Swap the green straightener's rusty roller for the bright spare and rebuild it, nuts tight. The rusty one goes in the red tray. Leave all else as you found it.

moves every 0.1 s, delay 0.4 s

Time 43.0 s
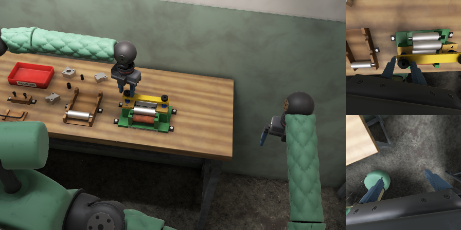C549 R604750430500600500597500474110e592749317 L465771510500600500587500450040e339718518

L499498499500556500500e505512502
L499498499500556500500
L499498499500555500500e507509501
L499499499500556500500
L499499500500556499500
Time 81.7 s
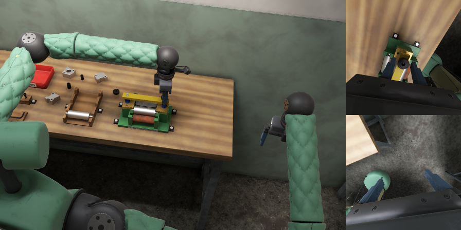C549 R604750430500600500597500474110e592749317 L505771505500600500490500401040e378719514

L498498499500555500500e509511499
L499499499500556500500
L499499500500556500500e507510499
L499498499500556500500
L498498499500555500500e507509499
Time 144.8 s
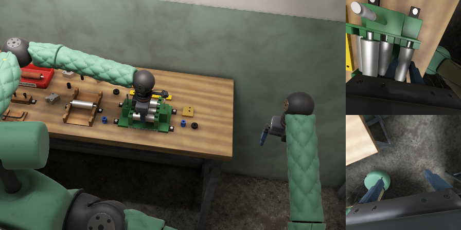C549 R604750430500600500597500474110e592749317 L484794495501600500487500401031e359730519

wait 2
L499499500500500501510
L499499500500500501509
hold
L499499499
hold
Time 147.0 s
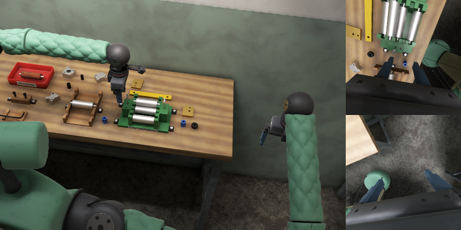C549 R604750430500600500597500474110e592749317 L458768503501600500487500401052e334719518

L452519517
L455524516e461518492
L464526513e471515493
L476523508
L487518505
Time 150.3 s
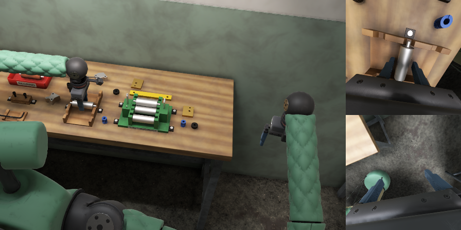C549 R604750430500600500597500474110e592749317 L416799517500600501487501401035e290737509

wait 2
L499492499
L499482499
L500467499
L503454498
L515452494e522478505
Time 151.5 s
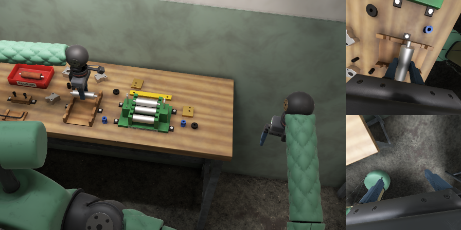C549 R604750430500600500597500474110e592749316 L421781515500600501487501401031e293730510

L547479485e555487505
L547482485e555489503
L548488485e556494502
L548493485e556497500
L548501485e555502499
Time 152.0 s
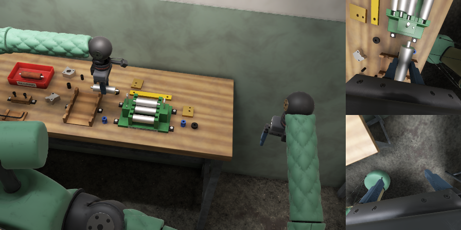C549 R604750430500600500597500474110e592749317 L446767510500600500487500401031e317720516

L546510486e552507498
L539522488e547513498
L528532491e536518499
L515532495e524519500
L505527497e514518501
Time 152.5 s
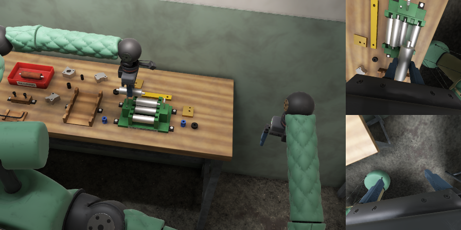C549 R604750430500600500597500474110e592749317 L473765504500600500487500401031e344716518

L500518499e509514501
L499510499e506511501
L499505499e506507500
L499503499e505506500
Le505505500
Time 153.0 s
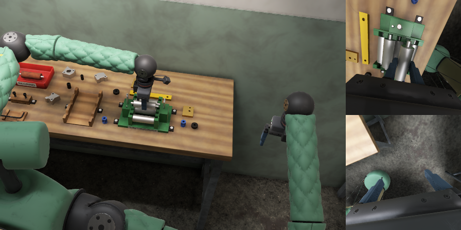C549 R604750430500600500597500474110e592749317 L485781501500600501487501401031e359723518

L498498500
hold
hold
hold
L499497499
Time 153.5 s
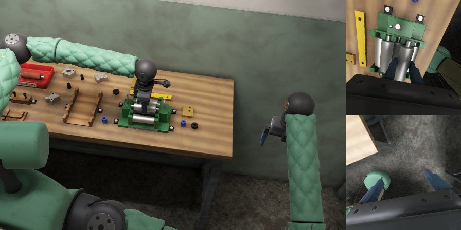C549 R604750430500600500597500474110e592749317 L485784501500600501487501401031e359725519

L498499499
L498502499
L499504499499500500500
L499505499
L499506499
L498505499e507503499
L498503499
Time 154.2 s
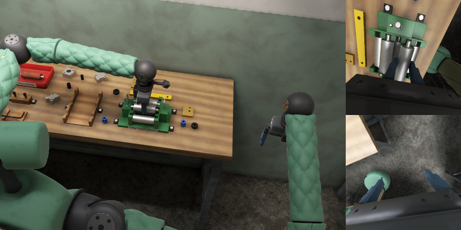C549 R604750430500600500597500474110e592749317 L485785501500600501487501401031e359726519

hold
L499498499
hold
hold
L499500499500500500510
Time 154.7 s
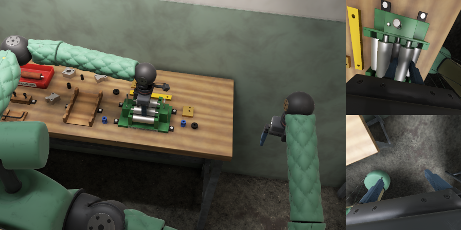C549 R604750430500600500597500474110e592749317 L485790501500600500487500401031e359728519

L499500499500500500509
hold
hold
L498498500
hold
hold
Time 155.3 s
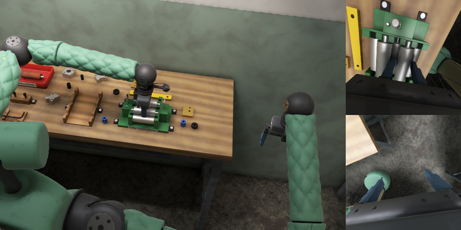C549 R604750430500600500597500474110e592749317 L485790501500600500487500401040e359728519

hold
L499491499
L500482499
L503469500
L509459502501500500536
L523461505e529482491
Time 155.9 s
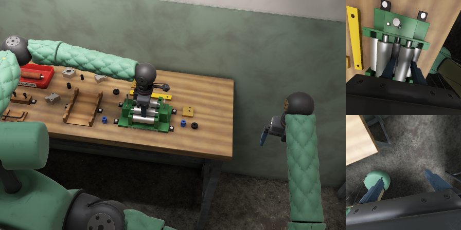C549 R604750430500600500597500474110e592749317 L484790501500600500487500401040e359728519

L538469508e541486488
L546482510e550495486
L550489512e554501484
L549497512e553506483
L548504511e553509481
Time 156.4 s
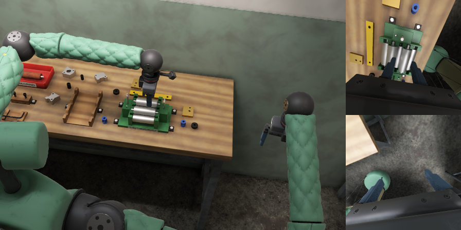C549 R604750430500600500597500474110e592749317 L492773503500600500487500401040e364720517

L547514511e553516480
L544522510e552520479
L536533509e542526482
L527538507e534529485
L514536504e524526490
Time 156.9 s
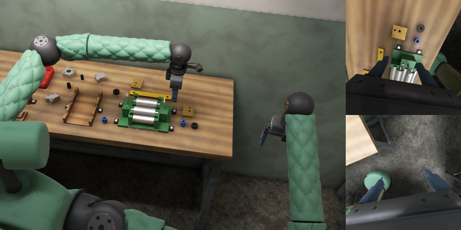C549 R604750430500600500597500474110e592749317 L519771512499600500487500401076e389719511

L506530501e516521493
L501520500
L499512499
L499506499
L499503500
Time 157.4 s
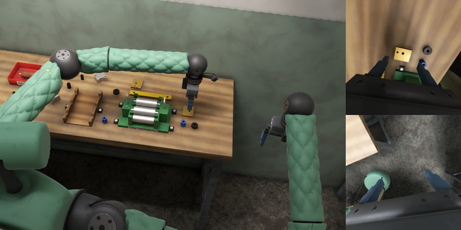C549 R604750430500600500597500474110e592749317 L534789516499600500487500401076e407729505

L499501500
L498500499
L498499499
hold
hold
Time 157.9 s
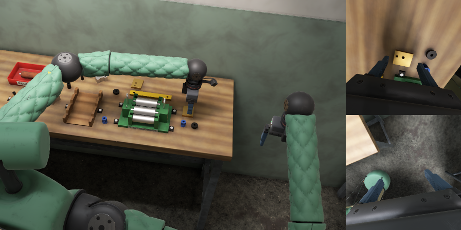C549 R604750430500600500597500474110e592749317 L534795516500600500487500401076e408733505

hold
L499503499
L499509500
L498517500
L498520500
L499516499
L499510499e509510495
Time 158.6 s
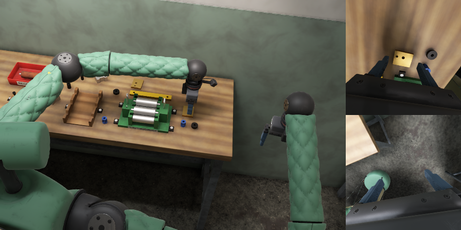C549 R604750430500600500597500474110e592749317 L534796516500600500487500401076e407734505

L498504499e509504495
hold
hold
L499498500500500499460
L499498500500500500460
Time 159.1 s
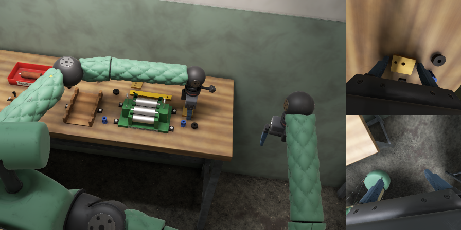C549 R604750430500600500597500474110e592749317 L534805516500600500487500401076e408739505

L499498499500500500460
L499498498500500500460
L498498499500500500460
L499498499500500500490
L499498500500500500490
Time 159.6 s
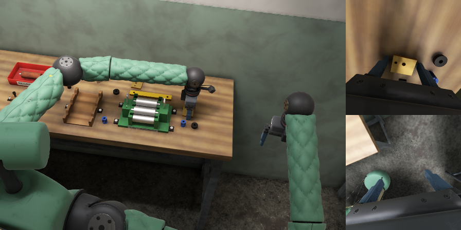C549 R604750430500600500597500474110e592749317 L534805517500600500487500401075e408739505

L499498500500500500490
hold
L498498499
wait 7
L498490499
L496480499
L491466497
L486454495e494481501
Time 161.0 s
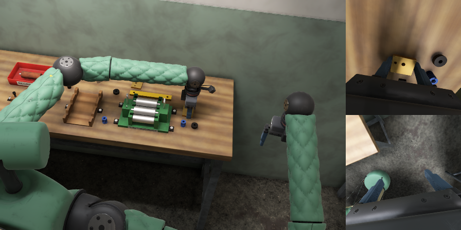C549 R604750430500600500597500474110e592749317 L534805517500600500487500401058e408739505

L480448494e489476503
L474450492e484478505
L470453490e481479506
L467456489e478478506
L462460488e474482508
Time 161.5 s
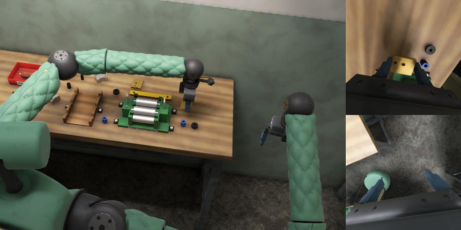C549 R604750430500600500597500474110e592749317 L530790515500600501487501401058e404732507

L460466488e473485508
L465482489499500500500e476495508
L474498491e485503506
L486508495
L495509498
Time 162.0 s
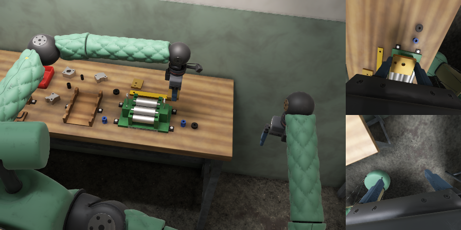C549 R604750430500600500597500474110e592749317 L513767508500600501487501401058e388718511

L498506499
L498502499
L498500499
hold
hold
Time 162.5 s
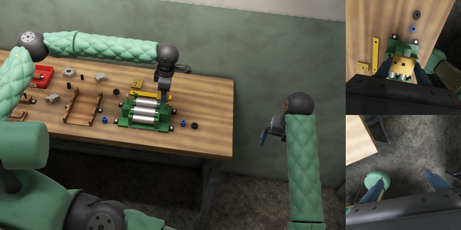C549 R604750430500600500597500474110e592749317 L505769505500600500487500401058e378717514

L499498500
hold
hold
L499498499
L499500499
L499503499
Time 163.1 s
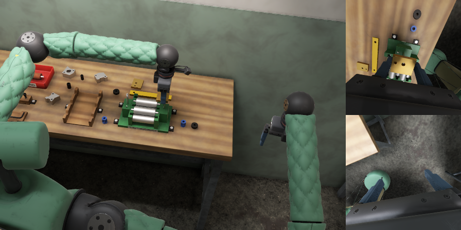C549 R604750430500600500597500474110e592749317 L504770505500600500487500401058e378718514

L498505499
L498507499
L498509499
L499510499
L499508499
L499503499
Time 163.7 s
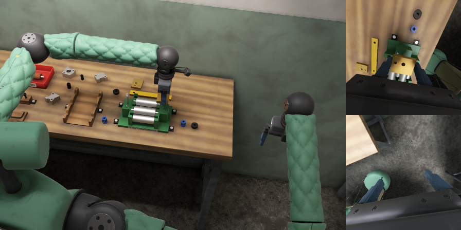C549 R604750430500600500597500474110e592749317 L505772505500600500487500401058e378719514

hold
hold
L498505500
L498512500e508507499
L499515499
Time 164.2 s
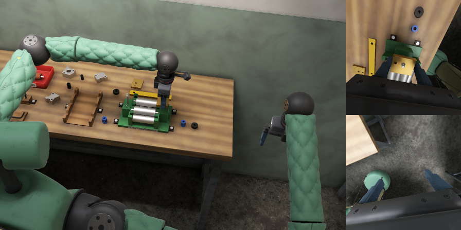C549 R604750430500600500597500474110e592749317 L505777505500600500487500401058e378723515

L499513499
L498510499
L498506500
L499504500
L499503499
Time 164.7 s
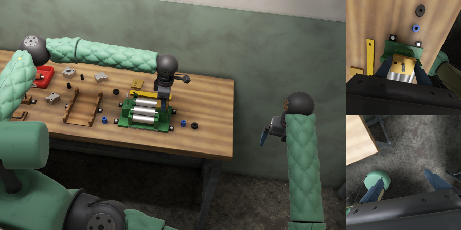C549 R604750430500600500597500474110e592748317 L505782505500600500487500401058e378724515

hold
hold
L498499500500500500518
hold
hold
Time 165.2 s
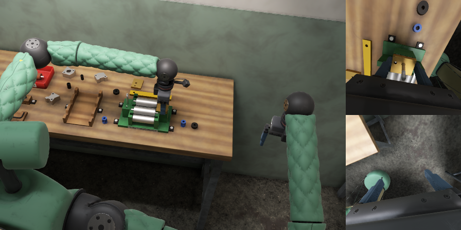C549 R604750430500600500597500474110e592749317 L505787505500600500487500401058e378727516

hold
L499498499
hold
hold
hold
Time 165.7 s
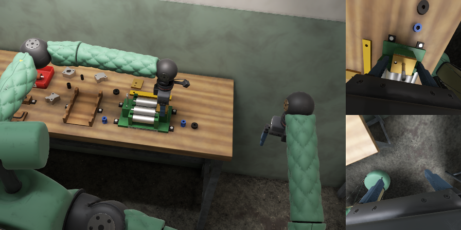C549 R604750430500600500597500474110e592749317 L505787505500600500487500401076e378727516

L499491499
L501484498500500500466
L515481492
L530485486e538495485
L539498481e545502482
L540511481e547510481
L531519485
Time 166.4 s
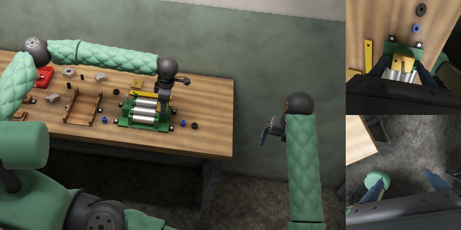C549 R604750430500600500597500474110e592749317 L506783505500600500487500401076e378726515

L518519491
L507515495
L501510498
L499506498
L499503499
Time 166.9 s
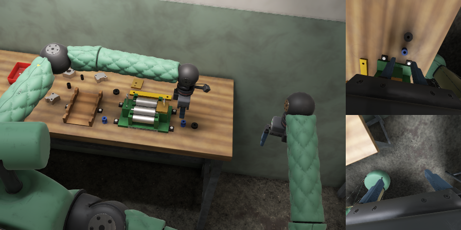C549 R604750430500600500597500474110e592749317 L525787497499600500487499401042e398726509

L500501499
hold
hold
hold
L498504500
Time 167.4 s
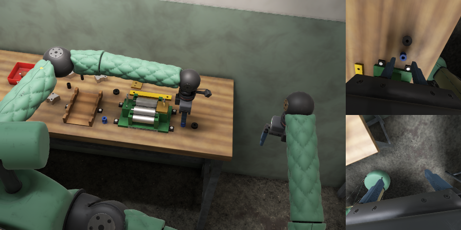C549 R604750430500600500597500474110e592748317 L527791497500600500487500401042e400730508

L498511500
L498519499e506513498
L498523499e506515498
L499519500e508514497
L499512500
L499504499501500499500
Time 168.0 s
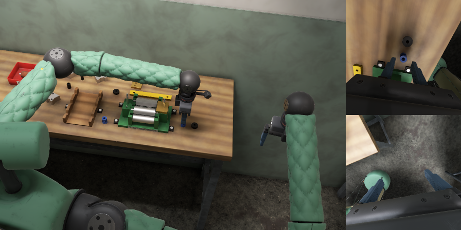C549 R604750430500600500597500474110e592748317 L527794497500600500487500401042e400732508

hold
hold
L498498500500500500460
L498498500500500500460
L499498500500500500460
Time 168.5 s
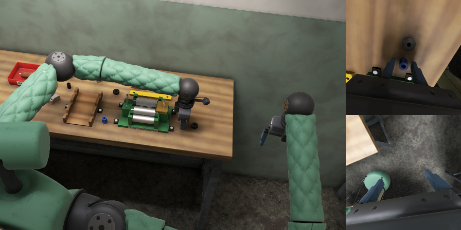C549 R604750430500600500597500474110e592749317 L527803497500600500487500401042e400736509

L499498499500500500475
hold
hold
hold
hold
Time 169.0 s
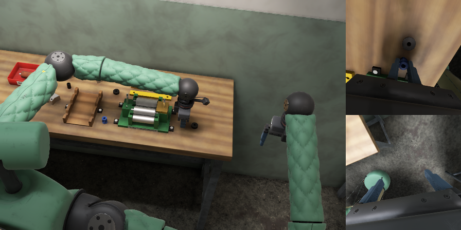C549 R604750430500600500597500474110e592749317 L526803497500600501487501401021e400736509

hold
L498490500
L497480500
L492466502
L485454504e494480501
L479449508e487476503
L475448510e483476504
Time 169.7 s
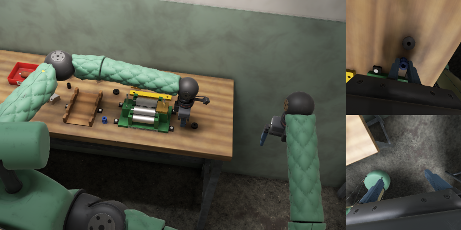C549 R604750430500600500597500474110e592749317 L526801497500600501487501401021e400735509

L472451511e480480505
L470455512e479482505
L470466512e479487505
L473478510e482494505
L484493505e493502503
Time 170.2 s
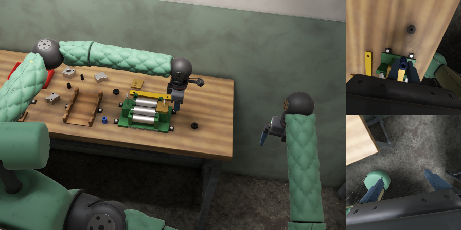C549 R604750430500600500597500474110e592749317 L517777500500600501487501401021e391723511

L494504502e502507501
L498508500e506508500
L499505499
L499501499
L498500499
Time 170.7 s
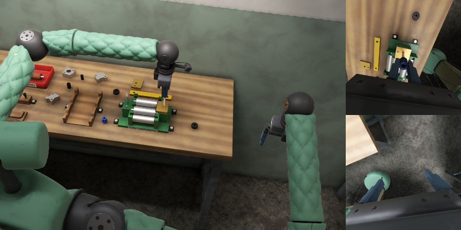C549 R604750430500600500597500474110e592749317 L504765505500600500487500401021e378716513

hold
hold
hold
L499499500
L499500500
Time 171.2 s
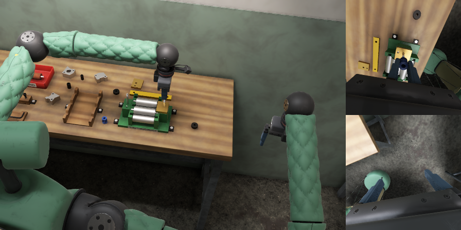C549 R604750430500600500597500474110e592748317 L504768505500600501487500401021e378717514

L499503499
L499506499
L499513499
L498519499
L498521500
L498520500e507513500
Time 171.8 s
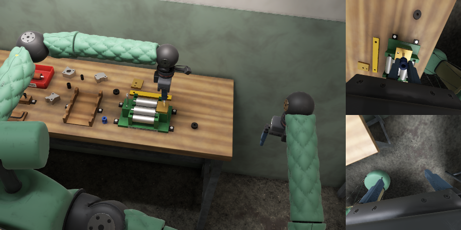C549 R604750430500600500597500474110e592748317 L505769505500600501487501401021e378718514

L499515499e507509499
L499509499
hold
hold
hold
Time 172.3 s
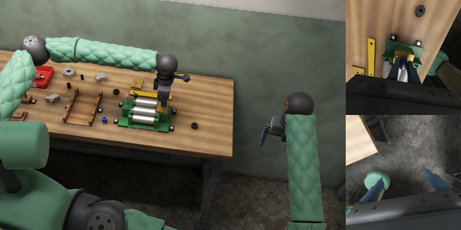C549 R604750430500600500597500474110e592749317 L504780505500600500487500401021e378723515

L499499499500500500521
hold
hold
hold
hold
hold
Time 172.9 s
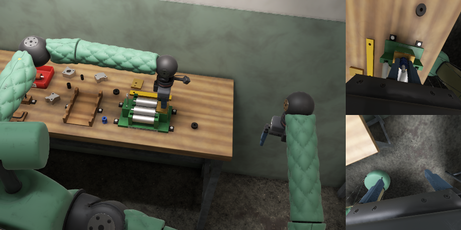C549 R604750430500600500597500474110e592749317 L505782505500600500487500401029e378724515

L498490500500500500534
L498480501
L496466504
L494454508e501481496
L489451518e496479497
L484458528e491485499
L479475539e488495502
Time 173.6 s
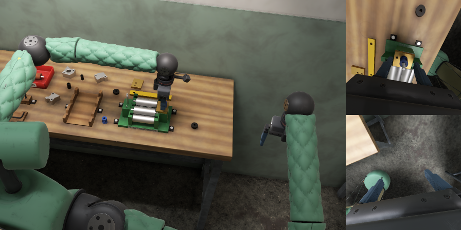C549 R604750430500600500597500474110e592749317 L504778505500600500487500401067e378723515

L476490547e484504505
L475505548e485512507
L476515547e486516507
L477522544e488517506
L478526542e491521506
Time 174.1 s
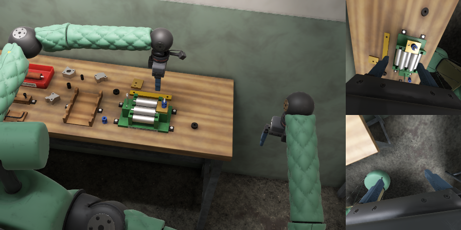C549 R604750430500600500597500474110e592749317 L497758517500600500487500401076e370713514

L478530541e492523506
L479534539e493522505
L481536536e495523504
L482537533500499500500e498526504
L486535525e501525503
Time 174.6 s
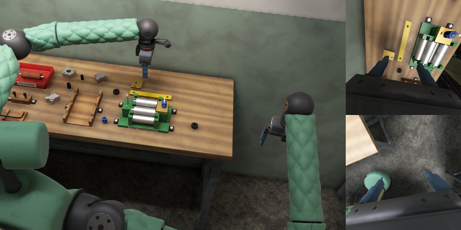C549 R604750430500600500597500474110e592749317 L484767542500600500487500401076e359720518

L490529516e504520502
L494521509e506515501
L497513503e508510500
L498507499
L499504499
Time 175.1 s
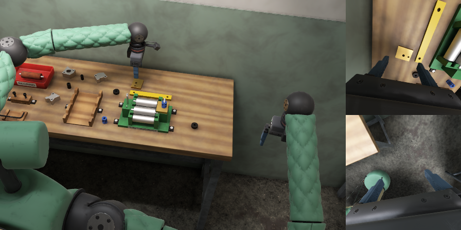C549 R604750430500600500597500474110e592749317 L473787560500600499487499401076e353731520

hold
L499500500
hold
hold
hold
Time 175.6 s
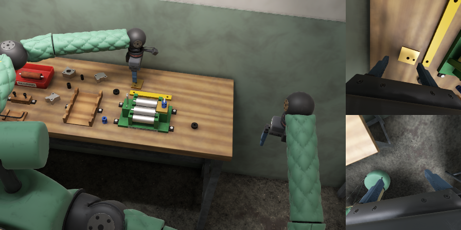C549 R604750430500600500597500474110e592749317 L472794562500600500488500401076e352735520

L498502495500503499500
L497508492500506499500
L497516491500506500500
L497521490500505500500
L498518493
